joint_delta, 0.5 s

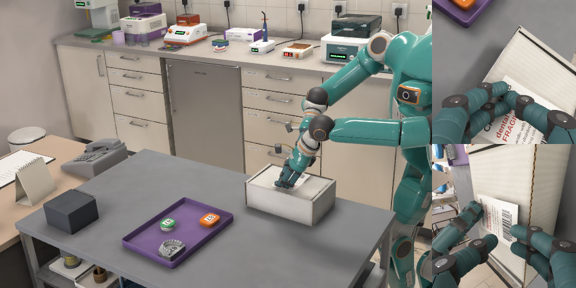R joints 38 40 -25 121 -143 70 25, 519 -104 121, 63 42 -65, -58 -29 -76, 14, tips 0 -16 146, 12 15 146, -12 15 147. L joints 85 25 -63 59 -97 59 -78, 625 -62 101, 24 -47 -85, -60 -76 25, 0, tips 0 9 144, 12 -3 146, -12 2 142. Torso joints 471. Base. Camera 1425 1034 853, -43 -80 -41, -87 50 -7

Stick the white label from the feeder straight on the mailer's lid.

R483521518543514516510530t500484500i500515500m500515500 L508507500511500509511500t500501500i500500500m500490505 B500500500
